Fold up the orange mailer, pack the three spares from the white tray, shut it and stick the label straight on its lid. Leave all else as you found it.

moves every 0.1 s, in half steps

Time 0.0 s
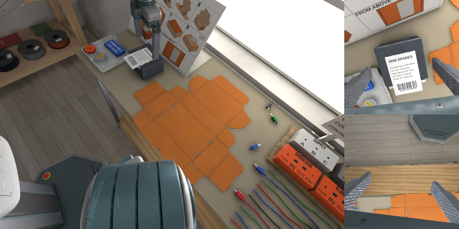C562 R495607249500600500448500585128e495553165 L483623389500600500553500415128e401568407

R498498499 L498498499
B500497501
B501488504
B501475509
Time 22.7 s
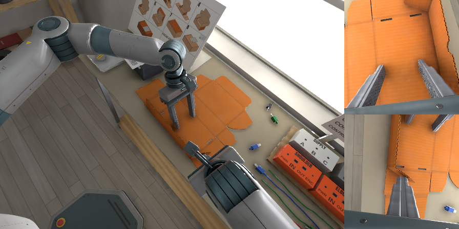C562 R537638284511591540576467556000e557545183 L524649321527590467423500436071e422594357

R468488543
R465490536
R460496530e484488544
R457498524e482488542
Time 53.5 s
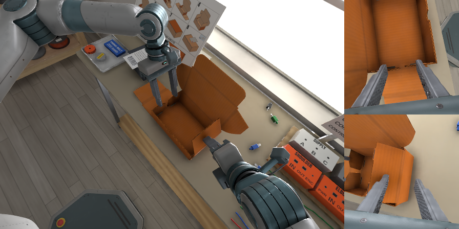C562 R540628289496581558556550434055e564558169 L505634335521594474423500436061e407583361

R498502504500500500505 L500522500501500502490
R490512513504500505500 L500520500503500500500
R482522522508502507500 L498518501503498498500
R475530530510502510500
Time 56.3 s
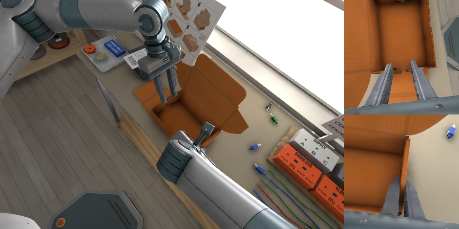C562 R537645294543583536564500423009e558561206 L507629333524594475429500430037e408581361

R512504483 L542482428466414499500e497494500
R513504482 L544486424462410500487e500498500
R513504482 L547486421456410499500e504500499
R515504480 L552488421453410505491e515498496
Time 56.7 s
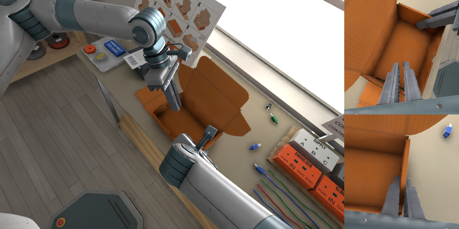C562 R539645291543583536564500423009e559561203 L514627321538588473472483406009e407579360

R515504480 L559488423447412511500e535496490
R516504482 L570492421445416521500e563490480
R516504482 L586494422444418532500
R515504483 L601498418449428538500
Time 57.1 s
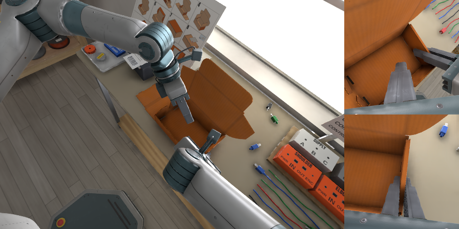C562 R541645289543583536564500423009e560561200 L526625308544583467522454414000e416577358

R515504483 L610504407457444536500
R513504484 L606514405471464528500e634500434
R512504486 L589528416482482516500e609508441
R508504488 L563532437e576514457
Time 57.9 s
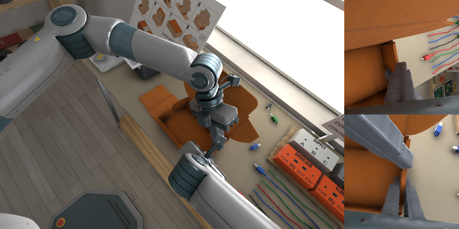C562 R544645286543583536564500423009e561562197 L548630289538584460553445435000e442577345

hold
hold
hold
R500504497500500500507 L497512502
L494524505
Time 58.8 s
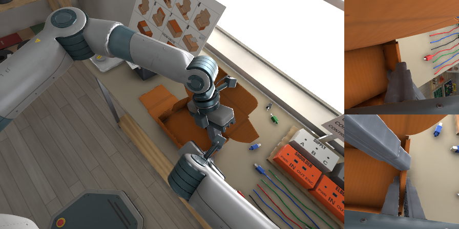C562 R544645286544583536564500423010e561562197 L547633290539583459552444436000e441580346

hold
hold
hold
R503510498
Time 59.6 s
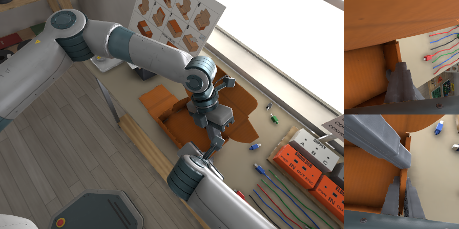C562 R543647286544583536564500423010e562563197 L547633290540582458552443437000e441581346

hold
hold
hold
hold
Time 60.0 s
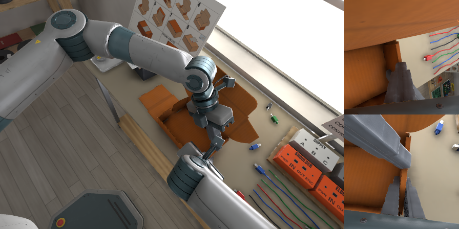C562 R543647286544583536564500423010e562563197 L547633290540582458552443437000e441581346

hold
hold
hold
hold
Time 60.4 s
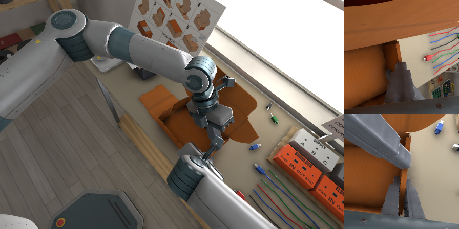C562 R543647286544583536564500423010e562563197 L547633290540582458552443437000e441581346

hold
hold
hold
hold
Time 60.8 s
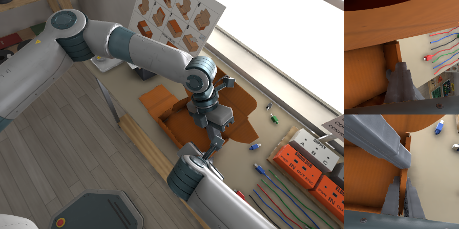C562 R543647286544583536564500423010e562563197 L547633290539582458552443437000e441581346

hold
hold
L498534501
L498536501
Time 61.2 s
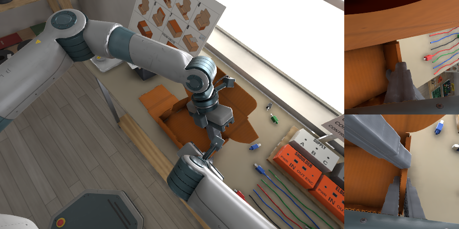C562 R543647286544583536564500423010e562563197 L547633290539582458552443437000e441581346

hold
hold
hold
hold
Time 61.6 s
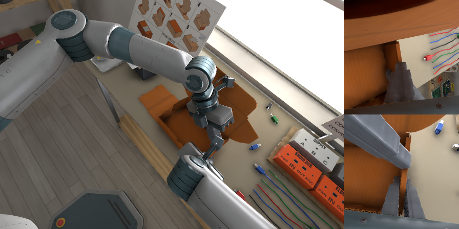C562 R543647286544583536564500423010e562564198 L547633290540582458552443437000e441581346

hold
hold
hold
hold
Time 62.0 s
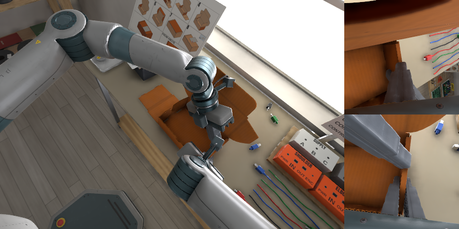C562 R543647286544583536564500423010e562564198 L547633290540582458552443437000e441581346

hold
hold
hold
R499496498500500500517
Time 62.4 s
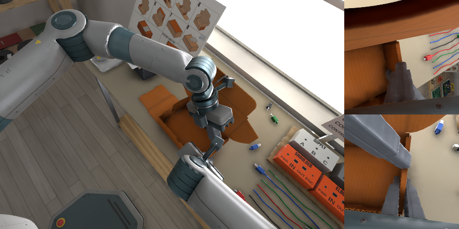C562 R543647286544583536564500423010e562564198 L547633290540582458552443437000e441581346

R496488501
R495484504 L498532501
L497526500
L497510500
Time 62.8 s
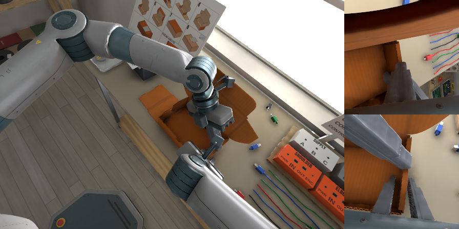C562 R543646286544583536564500423027e561563198 L547633290539582458552443437000e441581346

L497494500
L497482500
L497474500
L498474497
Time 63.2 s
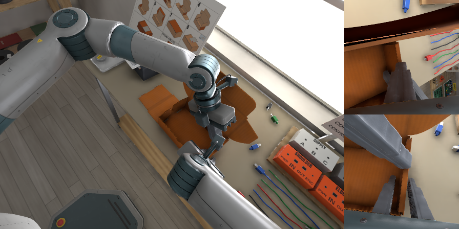C562 R543646287543583536564500423027e561562198 L547632290538583460553445435000e441579346

hold
L499494498
hold
hold
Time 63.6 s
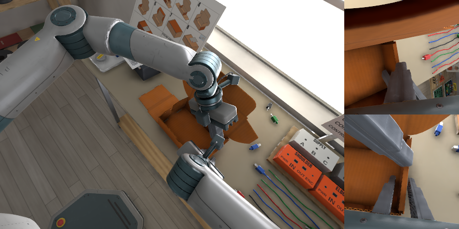C562 R543646287544583536564500423027e561562198 L547630290538584460553445435000e442578345

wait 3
R498498497 L496500498
hold
R498498497
hold
hold
R495484497 L482486516
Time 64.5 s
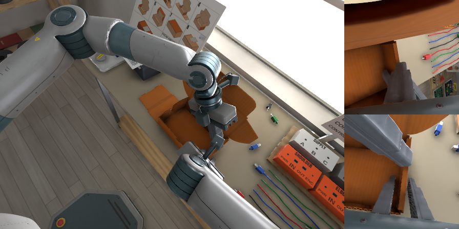C562 R543646286543583536564500423027e561562197 L547630290538584460553445435000e441578345

R493466495e495478491 L462474535e467486519
R493446495e492466486 L428466557507498499500
R493434498e489460483 L398470571514498499500
R491428495e488458482 L380476580522496498500
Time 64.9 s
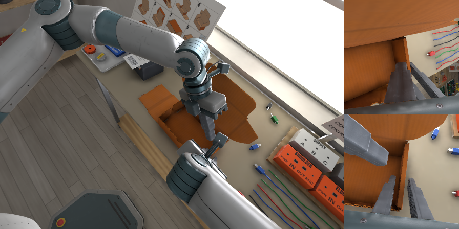C562 R542639286543583536564500423027e560557195 L538626298539585463553447434000e431574350

R488428494498496501500e488460479 L376482588526494500500
R484444500491478505500 L378486594528494503500
R482462506483456511503 L382492599529494508500
R483476514478438515500 L390498606531496514500
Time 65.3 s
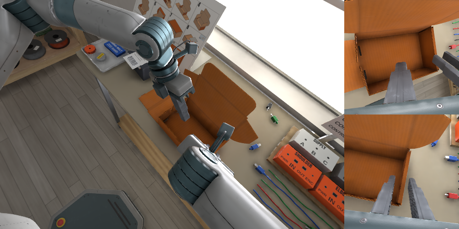C562 R540629286538585536572498430029e559552191 L517623313539589478556458428000e411568357

R484484518480430516500 L396500611529498518500e426478510
R481488521486428514500 L403506616527498524500e445480505
R481494521489426512504 L405510622524498530500e457486504
R479500522493424511500 L409510623522498531500e468490502
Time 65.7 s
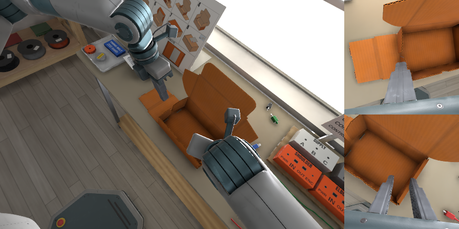C562 R537627289515591538594499465034e561555186 L501624333529595493560476424000e399565359

R480510523496424508504 L412516624521498532500e476494501
R480518526499422506500 L421534616516498533500e490504503
R480524526504422502504 L434560603512498534500e507518505
R478528527507422502500 L460598575504500530500e529540508
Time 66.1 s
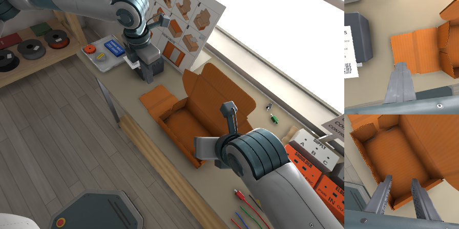C562 R534629293494592538600503509042e564564187 L487629352512599502564494423000e395565359

R478530527512424503503 L485618545496500524500e545554508
R478538527515424503500 L501594520494500515500
R478548527518428503500 L502552506
R477570526514444502500
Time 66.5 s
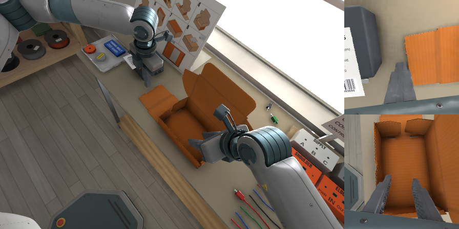C562 R531636299475589537586502551045e567576190 L486645359500600499564499423000e400572360

R477586523511464501500
R484586515
R492572506
R497542500
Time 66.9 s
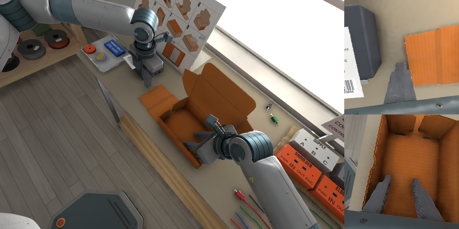C562 R528649302469587537577500564044e567587194 L485646359501600500564499423000e400572360

R498522497
hold
hold
hold
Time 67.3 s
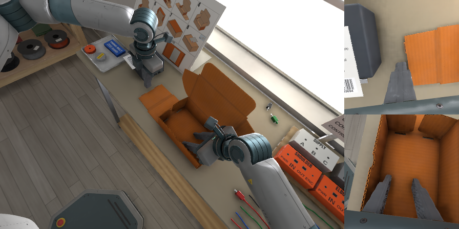C562 R528649302469587538577500564044e568588193 L485646358501600500564499423000e400572360

hold
hold
hold
L503498500
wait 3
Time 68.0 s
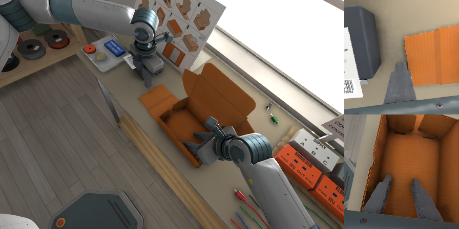C562 R528649302468587538577500564044e568588193 L486646358501600500564499423000e400572360

L500510500
L500520500
L499530498
L500532497
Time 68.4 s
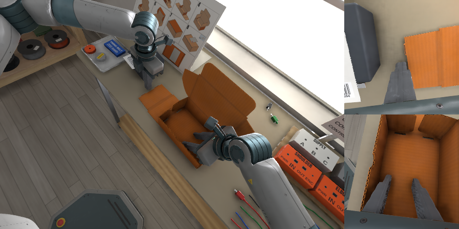C562 R528649302468587538577500564044e568588193 L486649358501600500564499423000e401574361

L503524495
L507512492
L510502490
L510498487
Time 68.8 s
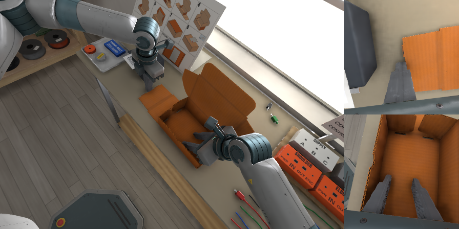C562 R528649302469587538577500564044e568588193 L486651358500600500564500423000e402575361

L508492488500500500500
L508484488
L508474488495500497500
L512470486488500492500
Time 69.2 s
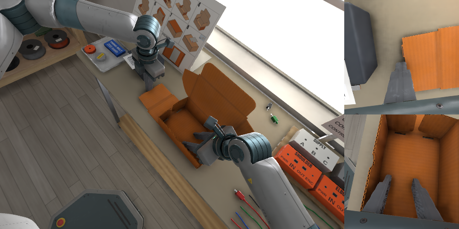C562 R528649302469587538577500564044e568588193 L487649357500600500564500423000e402574361

L513468484480500485500
L514468482475500479500e465510507
Re498504507 L517470479469500474500e455520510
L519472475465500469500e453528512
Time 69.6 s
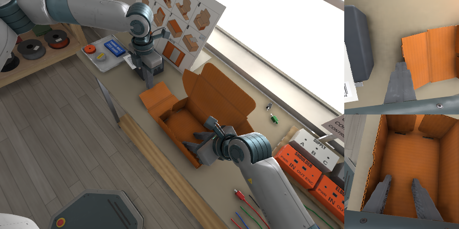C562 R528649302469587538577500564044e568588193 L488644356511598486563482425000e397575362

L522476473462500469500
L523480471461500467500
L525484467457500465500
L526488469459500464500
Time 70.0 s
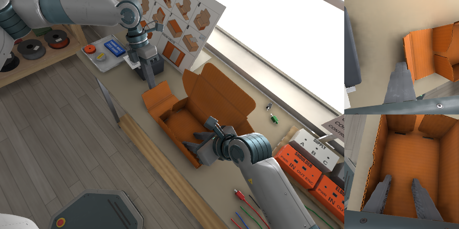C562 R528649302469587538577500564044e568587193 L492640351529589465557455432000e389582363

L521500475470500475500
L517518479487500487500
L517542479501500502500
L520552477512500508500e532500498
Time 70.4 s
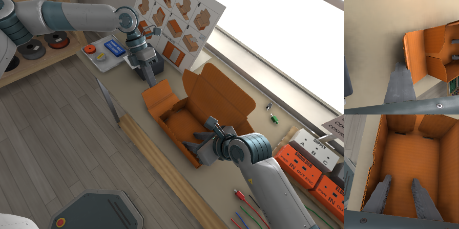C562 R528649302469587538577500564044e568587193 L495644348535584458554446435000e386588364

L517530479513500510500
L512492483512498508500
L514456479512496503500
L518438471515492493500
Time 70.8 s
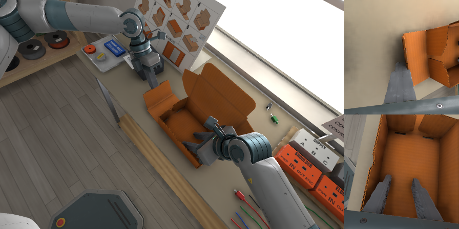C562 R528649302469587538577500564044e568587193 L496643346531589466557454432000e390585364

L525430457518490484500
L530430448518488478525
L532442441517486474500
L531458445516484472530e478476497
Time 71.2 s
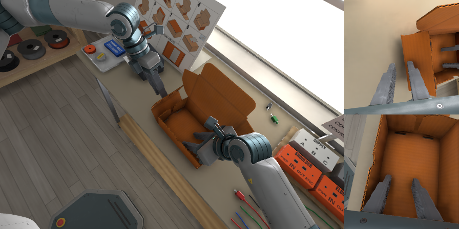C562 R528649302468587538577500564044e567587193 L501632339543588479557455432039e388578363

L530474448512486473500e482484499
L530486451507488474500e492492499
L523494464
hold
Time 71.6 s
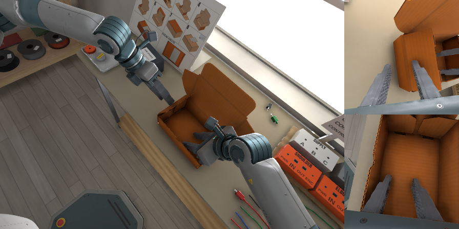C562 R528649302468587538577500564044e568587193 L505630332556582486556451433045e386576363

L504498492
L500498497499500498500
hold
hold
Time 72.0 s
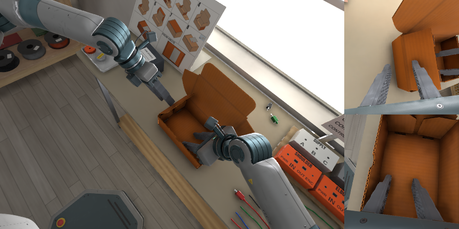C562 R528649302468587538577500564044e568587193 L505630331557581486556450434045e385576363

hold
L510504487495500497516
L520508474492500493500
L528516465490500490500
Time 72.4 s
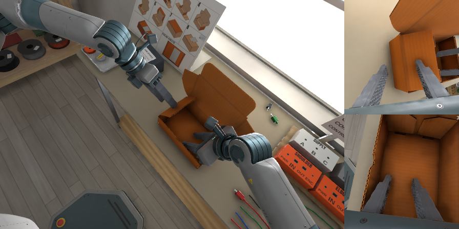C562 R528649302468587538577500564044e568587193 L507631329558580484555447435060e386577363

L529522462493500491483
L522526467502498496500
L513532474516494500491
L503530482525492503500
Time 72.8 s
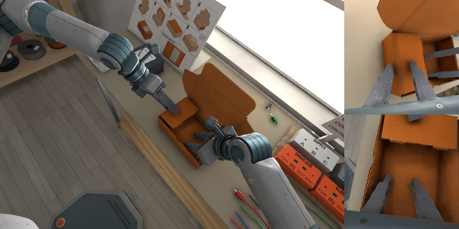C562 R528649302469587538577500564044e568587193 L510634325561578487554447435036e389579363

L494532489528490500490
L492532493527490499500e523490497
L493532491526492500500e532494495
L499534493542494518500e586464480
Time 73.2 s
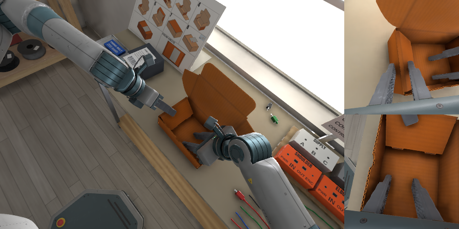C562 R528649302469587538577500564044e568587193 L509638324562578505558458430027e393576362

L506536498565496537500e650430455
L511534501573498547500
L517540505553498534500
R498516497 L515540509
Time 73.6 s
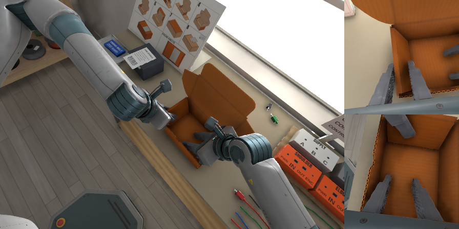C562 R528649302468587538577500564044e567587194 L510643324544583535564498423028e416565354

R498502497 L507532509
R496482498499502496481 L502520509500500500493
R496454498504502492500 L496508508500500500500
R497424500513496482470 L493502511501500502490
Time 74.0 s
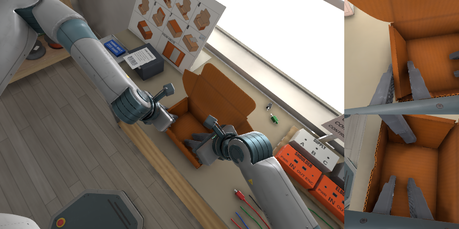C562 R528646302471587539577497564012e567585193 L511645325544583535564499423025e419567354

R500404500524478469500 L496502514501500502490
R499408506529456456500 L499500518501500502490
R501428517533434451500e496470495 L505502522502498503490
R504450530533420451497e496490511 L511502524502498503490
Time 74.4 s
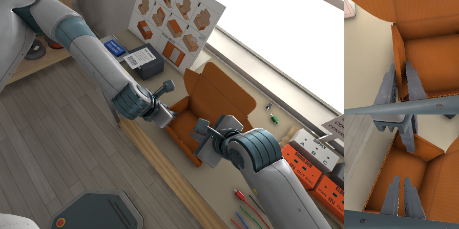C562 R528631303480586547554469578004e567577190 L512645328544583535564498423016e417567355

R507466538530414451500 L516502526502498503491
R509472544528414452495 L518504526504500502493
R509474549528412452500 L518502526504500502495
R508478558525412454500 L518502526501500502495
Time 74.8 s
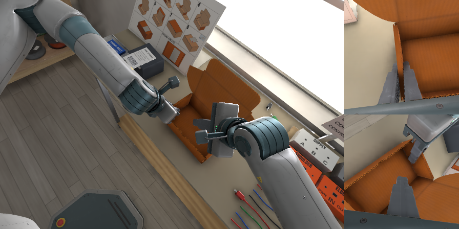C562 R530627311479583551498448585000e566578194 L515645332543583535564500423009e418567355

R503486574522410457500 L518502526e508500497
R495492593517416466500 L518502526e508502497
R478502617511430476500 L516502523
R464510625507450487500 L516502523
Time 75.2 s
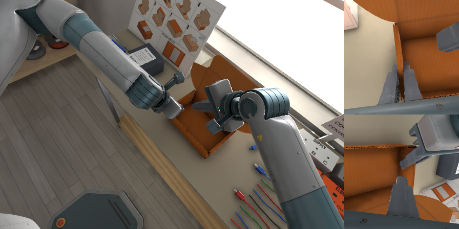C562 R529626327471584546452445568000e562582210 L518645336543583535564500423009e418567354

R459526612502470493500 L513502520
R466532583 L510502515
R482526545
L502502503
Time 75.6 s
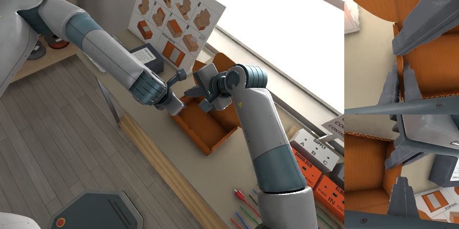C562 R523630341468584543445446563000e553586227 L520645338543583535564499423009e419568354

R500504503500502500500
hold
R499498498
L498502501500500500507
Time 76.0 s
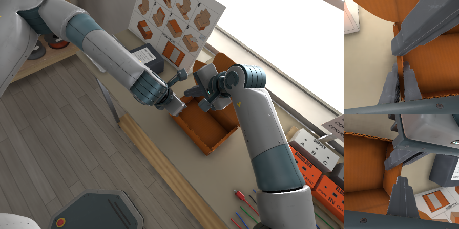C562 R523631341468584543445446564000e552586228 L520645338543583535564499423009e419568354

R500508497
R502520496
R501530494 L498506501
R501530494 L500510500
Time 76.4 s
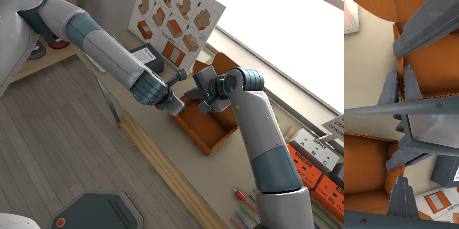C562 R524633341468584544445446564000e553587227 L520645338543583535564499423009e419568354

R499530496e502516499 L500516500500498500507
R499532498500500500500e500512503 L500518500
R499532498e500514503 L498518501
L498516501500500500500
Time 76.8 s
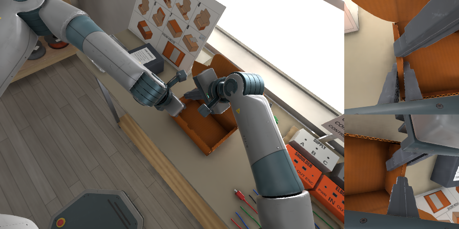C562 R524634341467583546446444563000e554588226 L520646338544583535564499423010e419569355

hold
L500512500501500502516
R499526498 L498504501
R499522498 L501482502
